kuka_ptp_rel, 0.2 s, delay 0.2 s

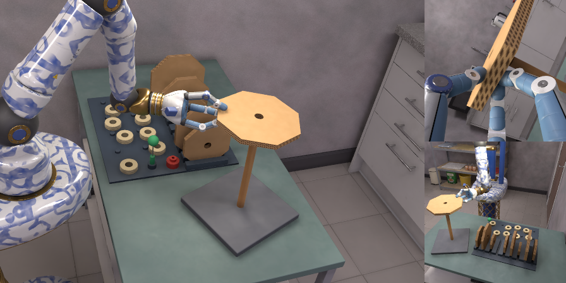R joints -9 33 10 140 -132 91 -6, 551 -37 334, 86 -52 3, 5 3 -100, 9, tips 0 -19 147, 10 5 144, -3 6 145. Torso joints 580. Base. Camera 43 -947 1091, 37 68 -63, 91 -39 11

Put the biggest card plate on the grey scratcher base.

PTP_REL {A1 -0.22, A2 2.37, A3 -0.29, A4 -0.51, A5 -0.21, A6 1.34, A7 1.30}
GRIP(0.0)
SET_thumb({thumb_x 0.0, thumb_y -2.0, thumb_z 1.5})
SET_index({index_x 1.1, index_y 1.4, index_z 1.2})
SET_middle({middle_x 0.1, middle_y 4.0, middle_z 1.6})
